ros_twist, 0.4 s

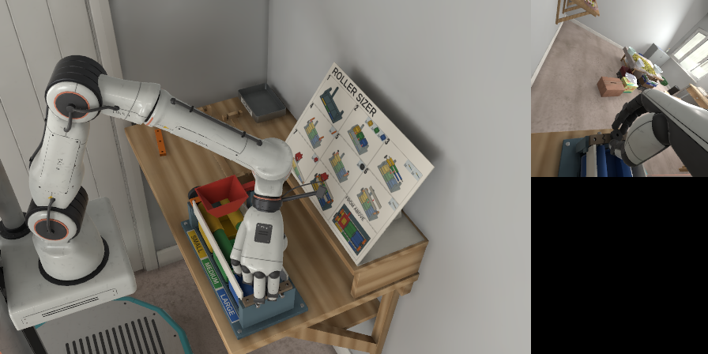R 454 -301 120, -1 1 -100, -52 -85 0, 21, tips 21 46 176, 33 88 177, 9 88 177, -14 59 81, -31 59 73. Base. Camera 135 -995 1232, 28 65 -71, 92 -39 2

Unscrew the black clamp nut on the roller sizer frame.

twist: {linear: {x: -0.004, y: 0.001, z: 0.000}, angular: {x: 0.01, y: 0.00, z: 1.79}}
gripper: {position: 0.006}
thumb: {thumb_x: 0.000, thumb_y: -0.010, thumb_z: 0.005}
index: {index_x: 0.002, index_y: 0.005, index_z: 0.002}
middle: {middle_x: 0.000, middle_y: 0.003, middle_z: 0.002}
ring: {ring_x: 0.001, ring_y: 0.003, ring_z: -0.002}
little: {little_x: 0.000, little_y: 0.000, little_z: 0.000}
cmd_vel: {linear: {x: 0.000, y: 0.000}, angular: {z: 0.000}}
